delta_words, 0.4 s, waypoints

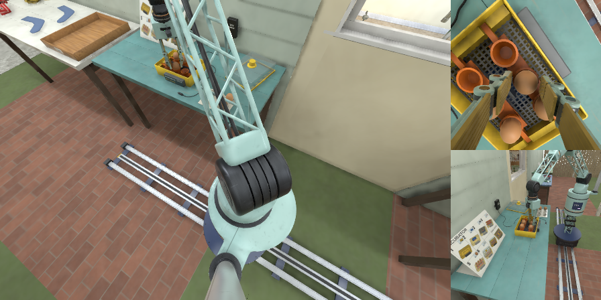R -313 643 986, 0 100 0, -97 0 -26, 53. Base. Camera 735, 0 87 49, 100 0 0

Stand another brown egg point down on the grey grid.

R right 15 up 72 near 11
